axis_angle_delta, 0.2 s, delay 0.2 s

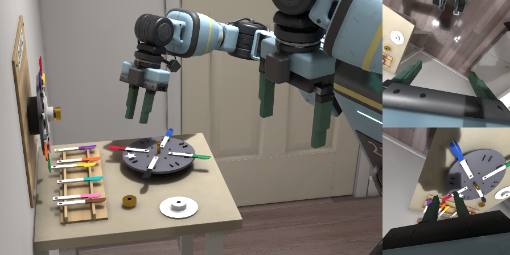R 443 -530 93, 32 13 -94, -37 93 0, 34. L 475 53 322, 0 0 -100, 0 100 0, 110. Base. Camera 1056 701 735, -47 -76 -44, -85 53 0

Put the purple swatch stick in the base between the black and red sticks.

right position: 7.7 -3.1 -2.1; rotation: 0.01 -0.17 -0.98 30.7
left position: 0.0 0.0 0.0
base: 0.0 0.0 0.0
